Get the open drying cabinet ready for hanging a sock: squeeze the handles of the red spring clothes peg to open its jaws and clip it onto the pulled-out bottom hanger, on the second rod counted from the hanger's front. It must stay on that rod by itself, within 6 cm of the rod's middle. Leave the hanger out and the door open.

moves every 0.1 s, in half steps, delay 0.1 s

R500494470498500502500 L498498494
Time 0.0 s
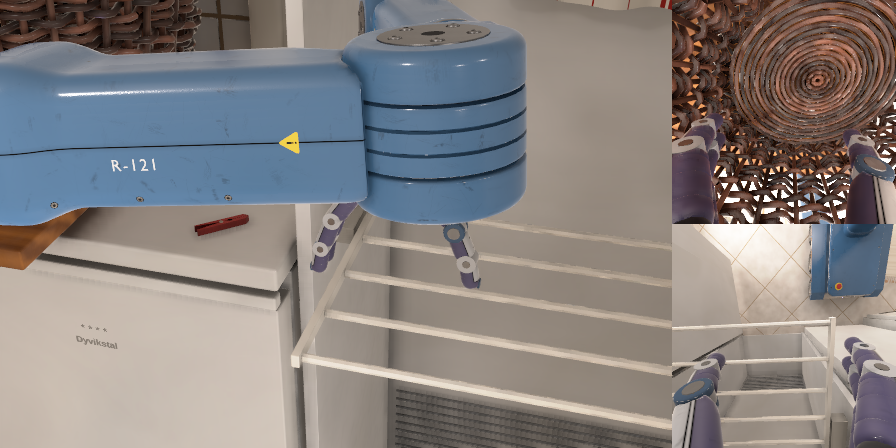C532 R513630434498599490404501529126t500425646i512574647m488574647e511557356 L368606545500600500595500470126t500575645i512426647m488426647e344516468

R503482480
hold
hold
R500496468
hold
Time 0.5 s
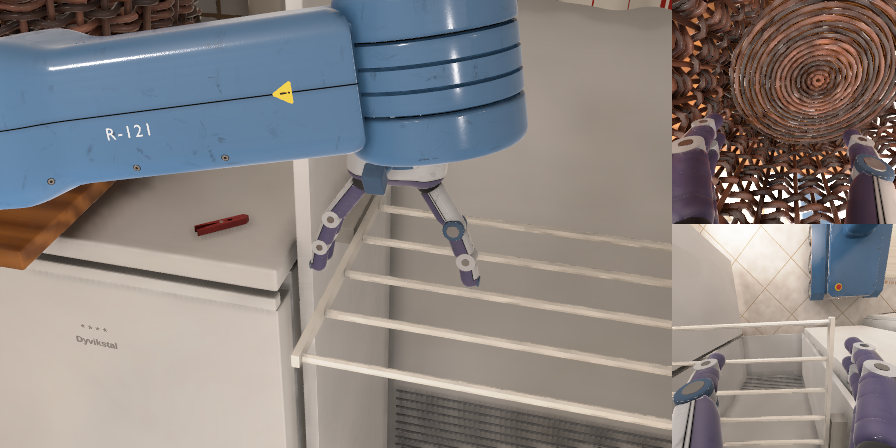C532 R513628435498600490404501529126t500425646i512574647m488574647e511549358 L368606545500600500595500470126t500575645i512426647m488426647e344516468

hold
hold
hold
R500496470500498500500t500501500i500499500m500499500
R495498474500490498500t500512500i500488500m500488500
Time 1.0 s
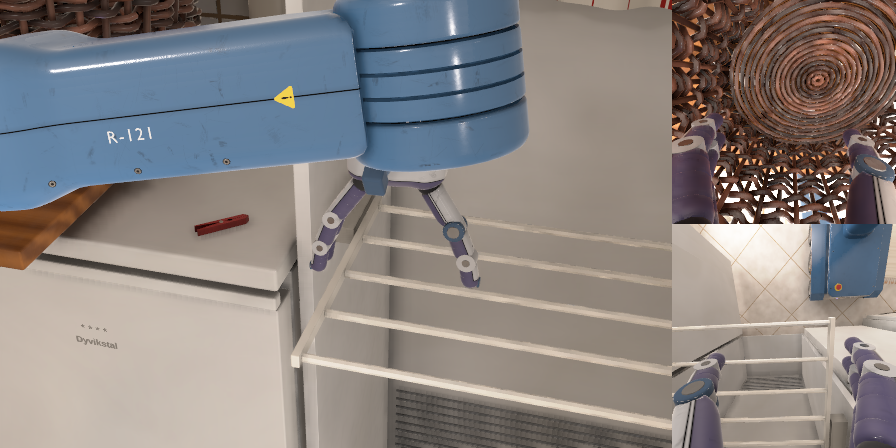C532 R513629435498600490404501529126t500425646i512574647m488574647e511549358 L368606545500600500595500470126t500575645i512426647m488426647e344517468

R487498477502478498500
R477498483502464496500t500511499i500489499m500489499
R472500491504450492500t500507499i500490499m500490499
R470502494505442490500t500506500i500489500m500489500
R468504496504438492500t500506500i500488500m500488500
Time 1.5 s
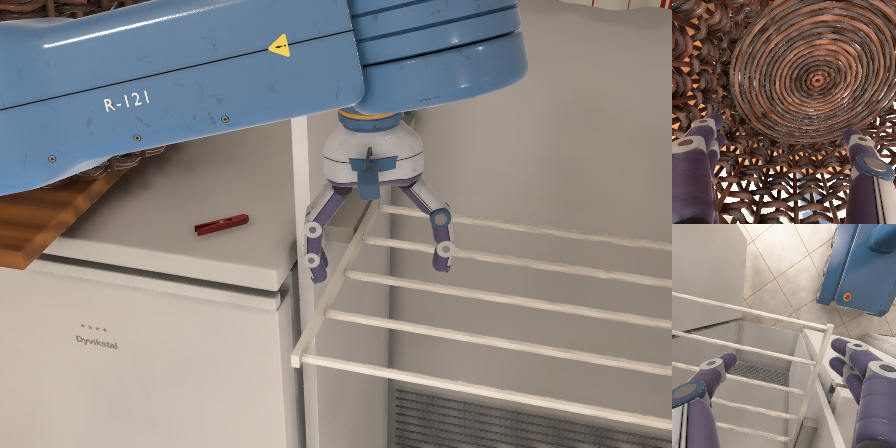C532 R509630438507600494400506498100t500440645i512557646m488557646e510542361 L368606545500600500595500470126t500575645i512426647m488426647e345516468

R468504500502438492500t500506500i500488499m500488499
R470504502502438492500t500507500i500488495m500488495
R468504504500436492500t500508500i500488489m500488489
R468506504500436492500t500509500i500487486m500487486
R470506504498438492500t500509496i500489489m500489489
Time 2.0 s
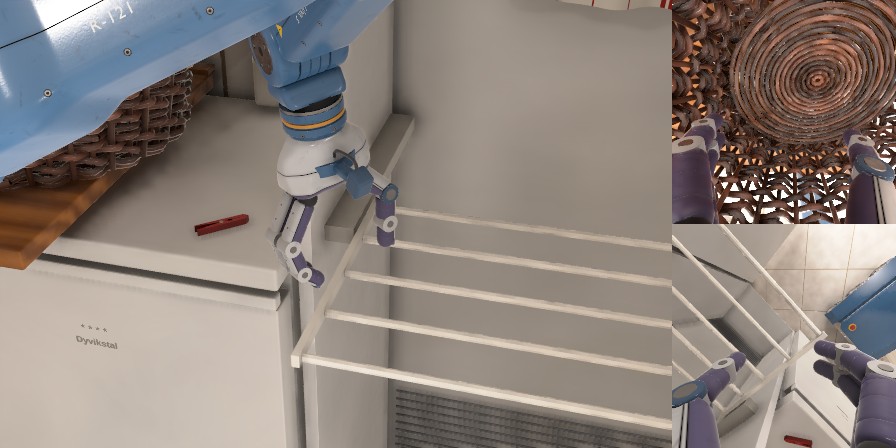C532 R499632444517598504423516438067t500451646i512535637m488535637e504525375 L368606545500600500595500470126t500575645i512426647m488426647e344516468

R472506506498438492500t500509492i500490494m500490494
R472506508498438492500t500509489i500491498m500491498
R470506508496438494500t500512487i500494499m500494499
R469506510496438494500t500511491
R471506510496438492500t500509495i500498500m500498500
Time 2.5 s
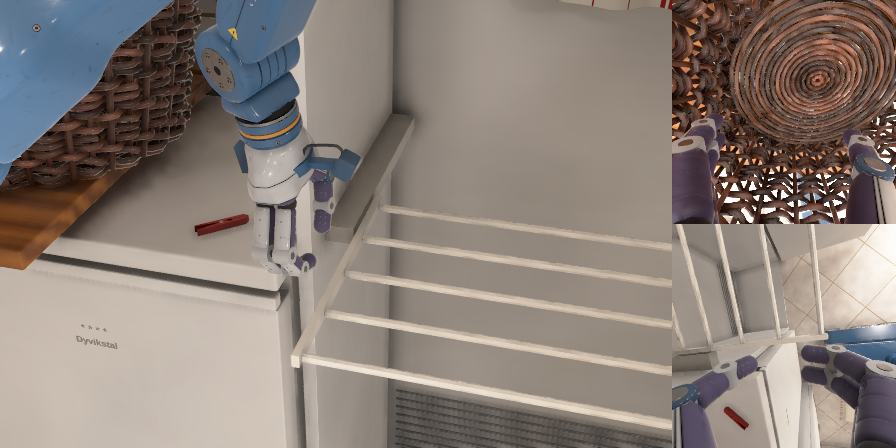C532 R490634450520597513473518405038t500468631i512524631m488524631e494513390 L368606545500600500595500470126t500575645i512426647m488426647e344516468

R471506510494438492500t500506499i500499500m500499500
R469508512494438492500t500505500
R467508514494438492500t500504500
R467508512494438492500
R467508512492436492500
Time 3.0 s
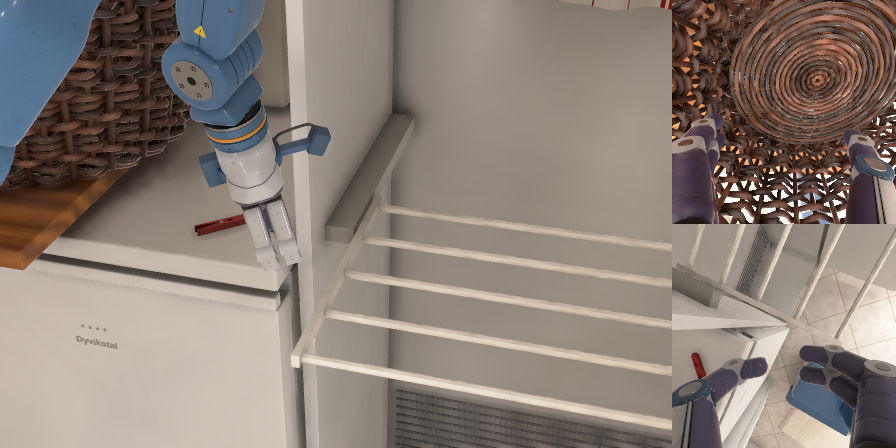C532 R482636457519596519531512406030t500476630i512523631m488523631e480507405 L368606545500600500595500470126t500575645i512426647m488426647e344516468

R469510512492438492500
R471510510492444494500
R474510509494450494500
R478510503496462494500
R484510497496474496500
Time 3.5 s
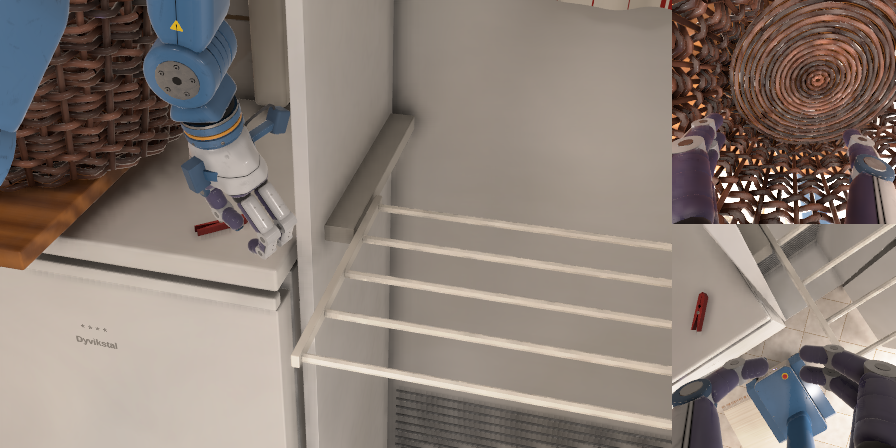C532 R475637462516596521573503432030t500476630i512523631m488523631e467504415 L368606545500600500595500470126t500575645i512426647m488426647e344516468

R490508493498486498500
hold
hold
hold
hold
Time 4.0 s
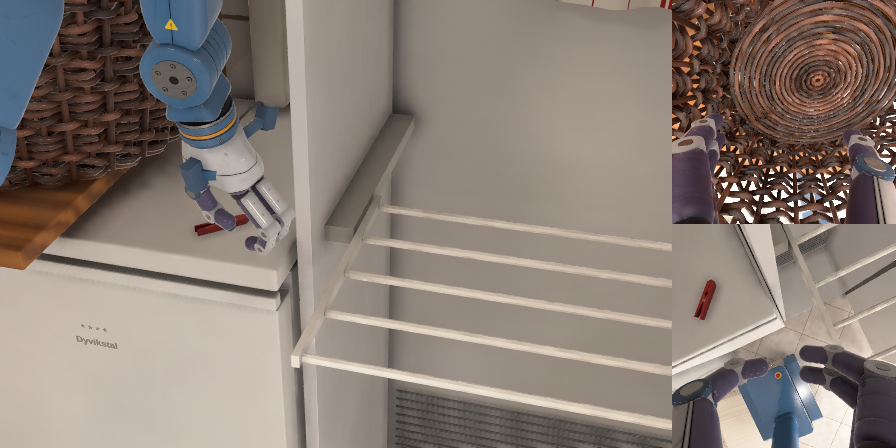C532 R474637463515597521577502437030t500476630i512523631m488523631e465504416 L368606545500600500595500470126t500575645i512426647m488426647e344516468

R495506486
hold
hold
hold
R497508488500498500500
R494508500502488498500
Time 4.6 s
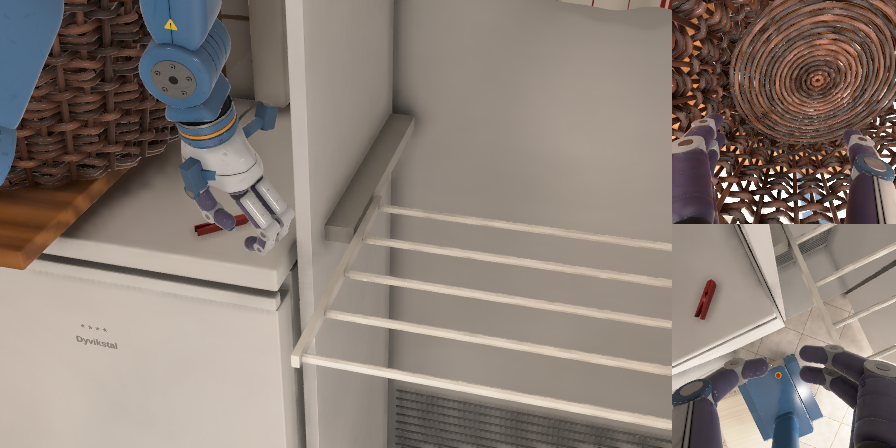C532 R474637463515597521578502437030t500476630i512523631m488523631e466504416 L368606545500600500595500470126t500575645i512426647m488426647e344516468

R489508517504472496500
R480508535504452494500
R469510548505432490500
R457514554503416488500
R447516549499406488500
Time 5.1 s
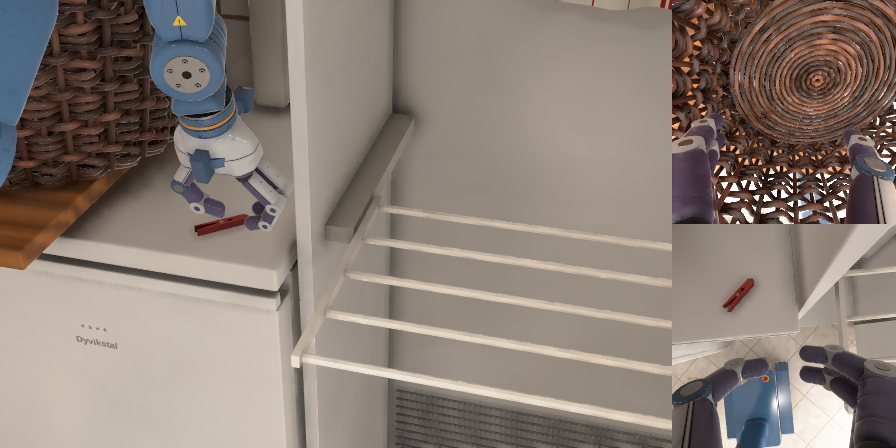C532 R469638476508595529598497482030t500476629i512523631m488523631e458506423 L368606545500600500595500470126t500575645i512426647m488426647e344516468

R444518539495400488500
R447518525491400485500
R455520512489404483500
R464518504487416485500
R474514499487434487500
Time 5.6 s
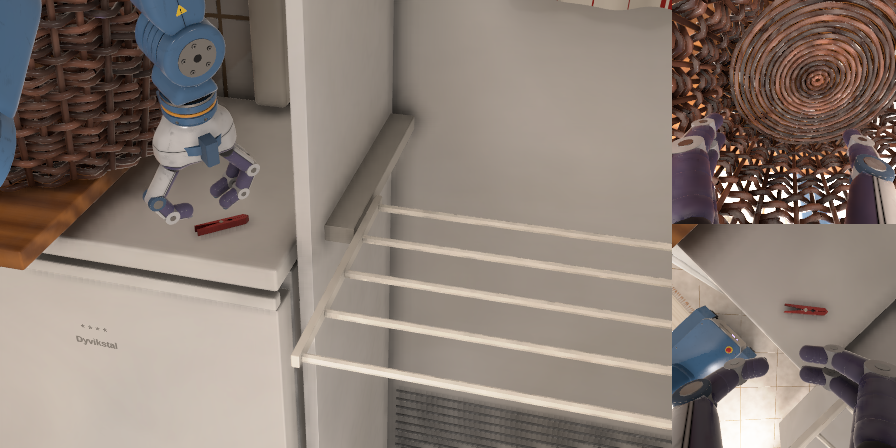C532 R459642484498598521575488565030t500476629i512523631m488523631e446511432 L368606545500600500595500470126t500575645i512426647m488426647e344516468

R486510495489452489500
R492504496494472496500
hold
hold
R494500502500492500500
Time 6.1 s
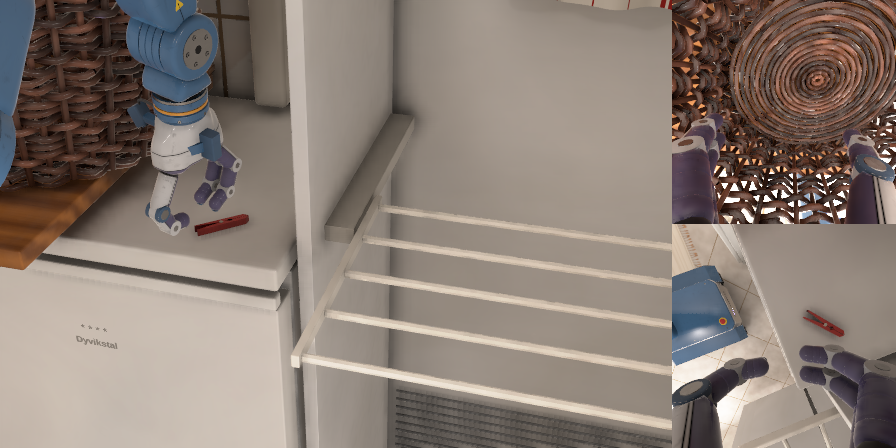C532 R457643484499599515557489582030t500476629i512523631m488523631e443513434 L369606545500600500595500470126t500575645i512426647m488426647e344516468

R493502510498480498500
R493504518498466498500
R493504524496456498500
R493504528494450498500
R492506530494446496500
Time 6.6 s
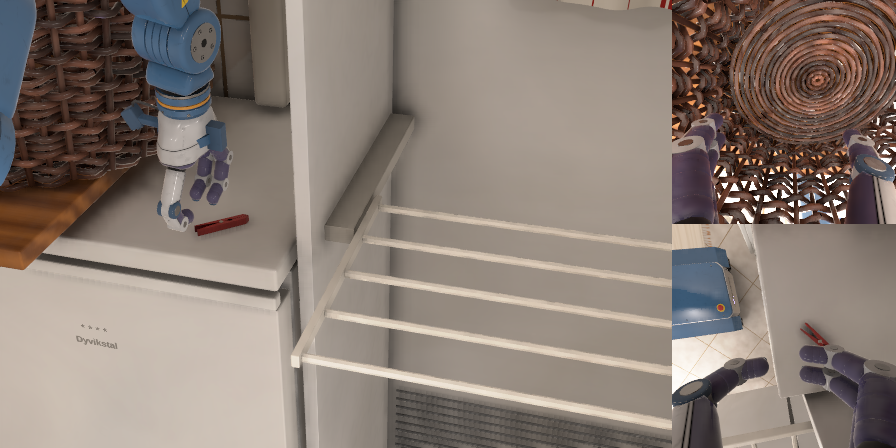C532 R457645490497599510527491596030t500476629i512523631m488523631e443517437 L368606545500600500595500470126t500575645i512426647m488426647e344516468

R492506532494442496500
R490506532494442496500
R490506530494446496500
R493506528494448496500
R493508522496458498500
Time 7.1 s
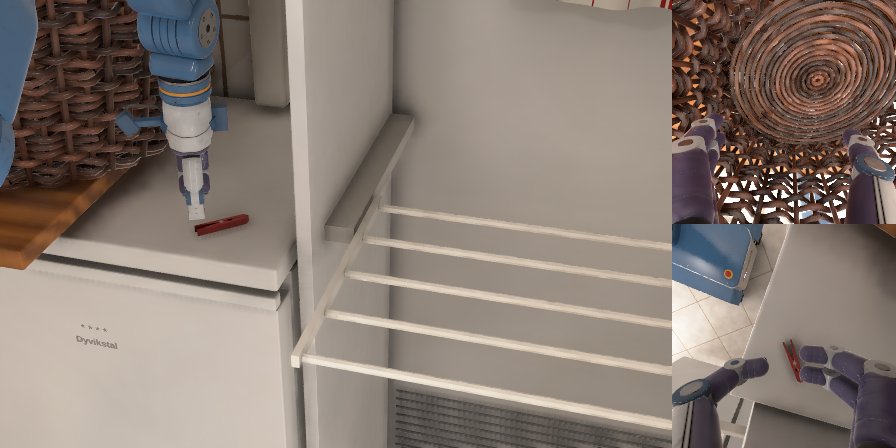C532 R455647498498600502475497597030t500476629i512523631m488523631e441525442 L368606545500600500595500470126t500575645i512426647m488426647e344516468

R493510514496468498500
R496514508498480498500
R496514502500492500500
R496510498
hold
